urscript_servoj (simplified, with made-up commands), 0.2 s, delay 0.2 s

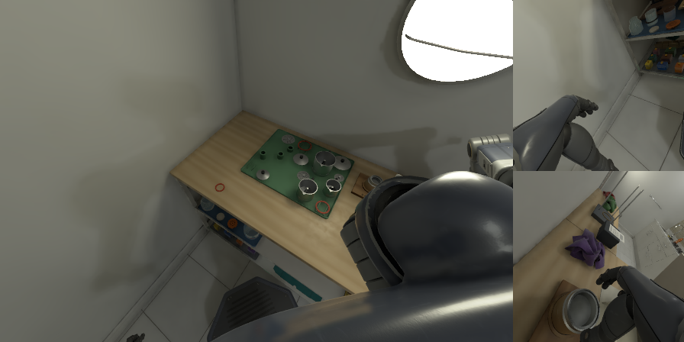R joints 100 85 -115 40 69 -80 104, 54 -790 929, -2 5 -100, -92 -39 0, 81, tips 15 -1 124, 24 94 125, 7 94 125, -10 40 66, -22 39 60. L joints -35 -53 21 75 13 10 19, 139 362 634, 0 0 -100, -100 -10 0, 96, tips 15 12 123, 21 -106 124, 4 -106 125, -13 -107 122, -28 -104 102. Torso joints 640. Base. Camera 98 -33 1493, 55 -25 -80, -41 -91 0
right: servoj([1.7497, 1.4839, -2.0016, 0.6935, 1.2059, -1.3932, 1.8074])
right: rq_move(41)
right: set_thumb([0.015, -0.001, 0.124])
right: set_index([0.024, 0.094, 0.125])
right: set_middle([0.007, 0.094, 0.125])
right: set_ring([-0.010, 0.040, 0.066])
right: set_little([-0.022, 0.039, 0.060])
left: servoj([-0.6056, -0.9322, 0.3644, 1.3049, 0.2223, 0.1660, 0.3371])
left: rq_move(0)
left: set_thumb([0.015, 0.012, 0.123])
left: set_index([0.021, -0.106, 0.124])
left: set_middle([0.004, -0.106, 0.125])
left: set_ring([-0.013, -0.107, 0.122])
left: set_little([-0.028, -0.104, 0.102])
set_torso([0.640])
set_base([0.000, 0.000, 0.0000])

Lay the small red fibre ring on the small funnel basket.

right: servoj([1.7778, 1.5141, -1.9928, 0.7507, 1.1976, -1.3914, 1.7806])
right: set_thumb([0.015, -0.002, 0.124])
right: set_index([0.024, 0.095, 0.125])
right: set_middle([0.006, 0.095, 0.125])
right: set_little([-0.021, 0.039, 0.060])
set_base([0.000, 0.000, 0.0001])
